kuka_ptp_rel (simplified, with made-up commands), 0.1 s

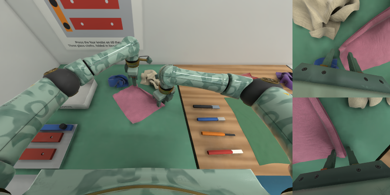R joints 80 28 -87 101 104 -104 70, 463 -87 813, -1 3 -100, 59 -81 -3, 33. L joints 83 10 -73 63 107 -114 -5, 594 66 859, 0 -1 -100, -100 4 0, 42. Torso joints 268. Base. Head 0 55. Camera 168 0 1291, 57 0 -82, 0 -100 0

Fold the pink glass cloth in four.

R: PTP_REL {A1 0.08, A2 -0.07, A3 -0.06, A4 -0.19, A5 0.15, A6 -0.12, A7 -0.04}
R: GRIP(32.9)
